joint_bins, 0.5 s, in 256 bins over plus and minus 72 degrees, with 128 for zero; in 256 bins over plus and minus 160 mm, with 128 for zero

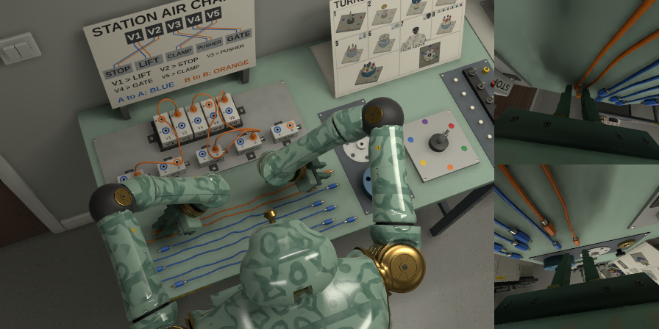R joints 118 22 -134 115 129 -119 38, 413 -272 47, -1 -73 -68, 100 -1 0, 22. L joints 112 8 -130 103 136 -119 42, 417 190 21, -3 73 -69, -100 -4 0, 19. Torso joints 275. Base. Camera -51 175 1461, 36 -17 -92, -36 -93 3

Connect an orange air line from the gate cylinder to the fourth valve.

128 128 128 128 128 128 128 50 127 126 128 122 128 127 125 43 128 128 128 128
